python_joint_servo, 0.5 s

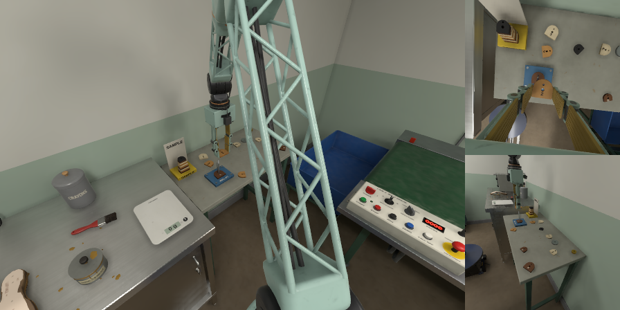R joints 28 37 103 -1 39 -26, 700 -365 184, 0 -1 -100, -2 -100 1, 56. Torso joints 155. Camera 45 152 779, 59 -53 -60, -67 -74 0
arm.servo_j([0.493, 0.646, 1.804, -0.021, 0.686, -0.457])
arm.gripper.move(0.056)
torso.move(0.155)

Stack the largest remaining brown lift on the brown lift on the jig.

arm.servo_j([0.472, 0.676, 1.822, -0.005, 0.644, -0.457])
arm.gripper.move(0.048)
